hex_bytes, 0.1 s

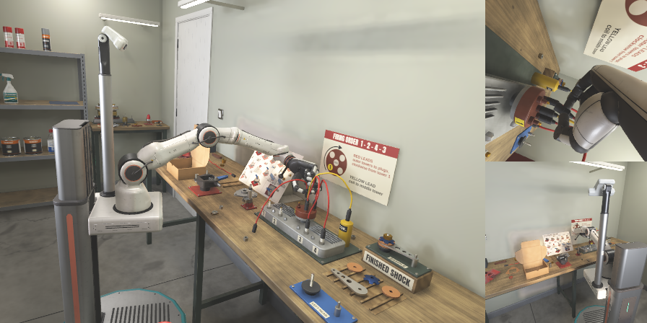R 334 500 1324, -11 38 -92, 99 1 -11, 3, tips 27 49 154, 26 81 157, 9 64 89, -15 61 79, -31 60 72. Base. Camera 681, 2 27 96, 100 -8 0

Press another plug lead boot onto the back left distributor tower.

81B8248288367E0778FFF800800800800800800800800800800800800800800800800800800
